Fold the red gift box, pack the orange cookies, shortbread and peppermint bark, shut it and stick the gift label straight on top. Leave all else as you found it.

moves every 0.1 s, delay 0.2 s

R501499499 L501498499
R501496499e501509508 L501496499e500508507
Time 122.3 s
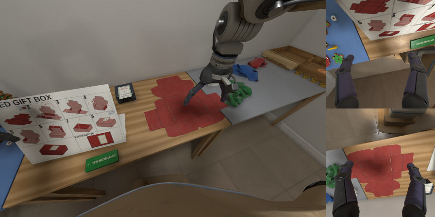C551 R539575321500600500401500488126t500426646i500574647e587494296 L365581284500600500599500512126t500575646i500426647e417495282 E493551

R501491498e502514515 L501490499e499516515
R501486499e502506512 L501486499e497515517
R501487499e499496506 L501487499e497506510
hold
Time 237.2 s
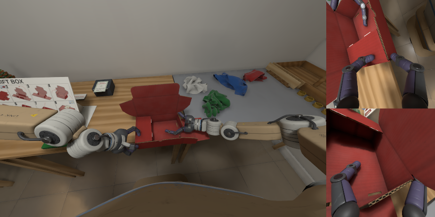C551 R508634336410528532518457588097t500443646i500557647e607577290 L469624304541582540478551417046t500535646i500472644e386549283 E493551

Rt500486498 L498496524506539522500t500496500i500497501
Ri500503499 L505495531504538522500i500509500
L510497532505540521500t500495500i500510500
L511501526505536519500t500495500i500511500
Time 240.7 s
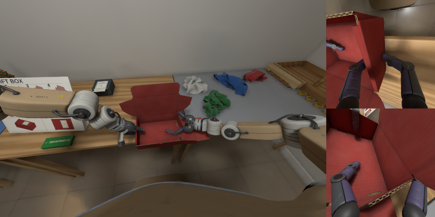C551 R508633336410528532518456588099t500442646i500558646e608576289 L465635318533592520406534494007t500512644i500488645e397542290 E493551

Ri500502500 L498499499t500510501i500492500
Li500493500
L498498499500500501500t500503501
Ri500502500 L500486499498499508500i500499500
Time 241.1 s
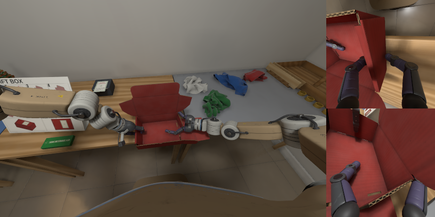C551 R508633336410528532518456588099t500442646i500557646e607576289 L465635318533592520406535494026t500521645i500477646e397542290 E493551

Rt500487498 L502471499496498517500i500501500
L504458501491507524500i500503500
L503453502485520526500i500504500
L502463501487535519500i500505500
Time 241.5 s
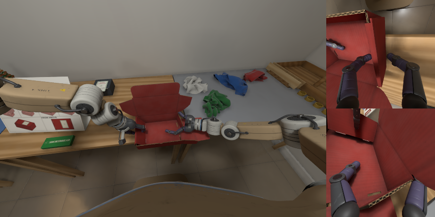C551 R508633336410528532518456588100t500442646i500559647e608576289 L465630317523596518403524492035t500524646i500471647e404536293 E493551

L502477499494547509500
Ri500501499 L499492498498545502500t500495499i500506499
L498498499499537501500t500499500i500501500e508489498
L499500499500530500500t500501500
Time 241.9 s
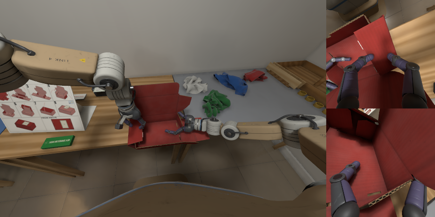C551 R508633336410528532518456588100t500442646i500558647e607577289 L465616318500600501406500533031t500524646i500476647e421521295 E493551

L500500499500530500500
Rt500488498 L500502499500538500500
L499504499500547500500i500498501
L500506499501543500500
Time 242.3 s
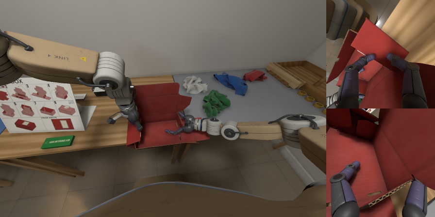C551 R508633336410528532518456588099t500442646i500558647e607576289 L465616318500600500432500573028t500523646i500478646e424518294 E493551

L500507499501531500500
L499509499500517500500
L499511498i500496501
Rt500487498 L498514497
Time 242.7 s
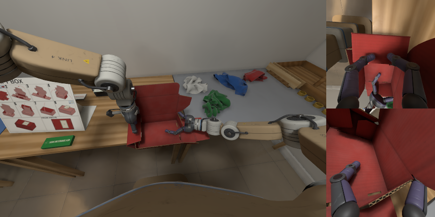C551 R508634336410528532518456588099t500442646i500558647e607577289 L466617318500600500482500598028t500524646i500479646e426516294 E493551

L497516497i500496502
L496518496i500496503
Ri500503500 L496518496t500500502
Rt500486498 L495519496i500496504
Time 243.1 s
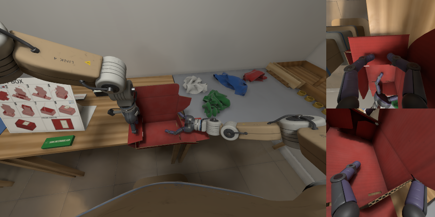C551 R508634336410528532518457588098t500443646i500557647e606577290 L466618319501600501488499599029t500523645i500478645e426517295 E493551

hold
R499499500500500500500 L499500500500500500500t500500503
Rt500485497i500502499 Li500496505
L500501500i500495504
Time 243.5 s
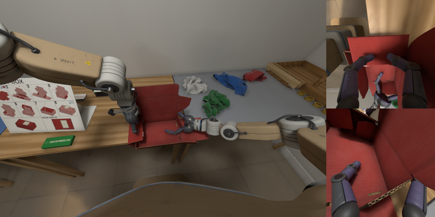C551 R508634337410528532518457588099t500443647i500558647e606577290 L466618320502600502488498599029t500523645i500477645e425517295 E493551

R499500497t500495498 Lt500500499
Rt500496498i500500499
Rt500497499 Li500499501
Rt500498500 L498503500501495500500t500505499i500494500
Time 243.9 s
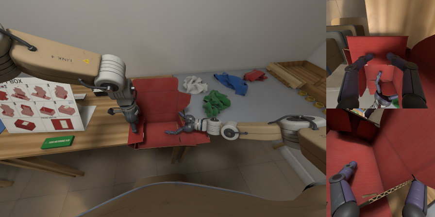C551 R508633336409526532519460589108t500435645i500560646e607577288 L467617319502600501488499599031t500523647i500475648e426516294 E493551

R500504498506500498500t500499500i500499500 L495502502502480501500t500507500i500491500
R500506498508500498500t500501500 L492502504502464501500t500505500i500493500
R500506498507500497500t500502500i500499501 L487502503502452498500t500511500i500485499
R500506500t500502500 L484503502503447493500t500506500i500490499e471513500
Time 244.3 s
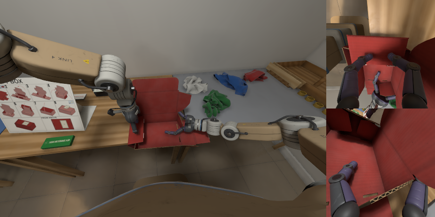C551 R508633336409526532519458589107t500436645i500559646e607577288 L466617319502600502478498598038t500527646i500472648e425517294 E493551

Rt500501501 L483505498502445487500t500509500i500487499e456516496
Rt500501500 L486507494501446483500i500492499e449520492
Rt500501500 L491508491499451479500e446525487
Rt500501500 L495509491498458477500e448528483
